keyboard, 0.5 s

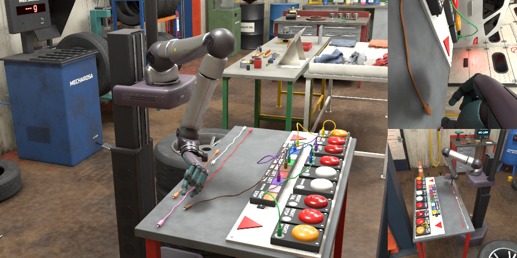R -33 707 1404, -42 69 -59, 71 -17 -69, 12, tips 15 28 124, 15 66 125, 6 44 74, -10 40 66, -21 39 59. Base. Camera 764, -1 33 94, 100 2 0

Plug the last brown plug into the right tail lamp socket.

> a2 f4 s1 k1 q1 j1 x1
